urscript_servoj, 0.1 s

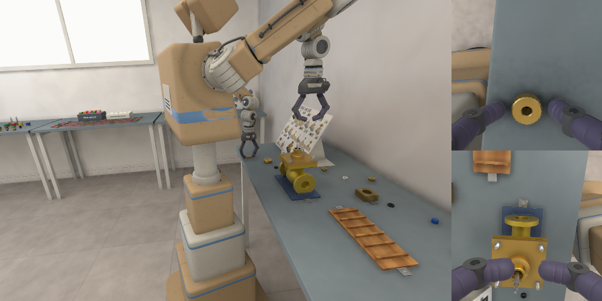R joints 132 35 -116 123 -72 27 8, 326 -248 317, 0 0 -100, -97 23 0, 18, tips 0 -18 131, 0 17 131. L joints 82 29 -124 98 -53 -12 -25, 332 249 18, -1 0 -100, 100 -4 -1, 38, tips 0 28 146, 0 -27 146. Torso joints 637. Base. Camera -219 -879 504, 32 89 -34, 93 -36 -5
servoj([2.2975, 0.6160, -2.0180, 2.1531, -1.2484, 0.4773, 0.1440]) # right
rq_move(218) # right
set_thumb([0.000, -0.018, 0.131]) # right
set_index([0.000, 0.017, 0.131]) # right
servoj([1.4238, 0.5040, -2.1596, 1.7151, -0.9326, -0.2174, -0.4363]) # left
rq_move(178) # left
set_thumb([0.000, 0.028, 0.146]) # left
set_index([0.000, -0.027, 0.146]) # left
set_torso([0.637])
set_base([0.000, 0.000, 0.0000])

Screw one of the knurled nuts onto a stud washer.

set_thumb([0.000, -0.019, 0.131]) # right
servoj([1.4228, 0.5044, -2.1598, 1.7162, -0.9310, -0.2199, -0.4363]) # left
rq_move(183) # left
set_thumb([0.000, 0.025, 0.146]) # left
set_index([0.000, -0.024, 0.146]) # left
set_base([0.000, 0.000, 0.0004])
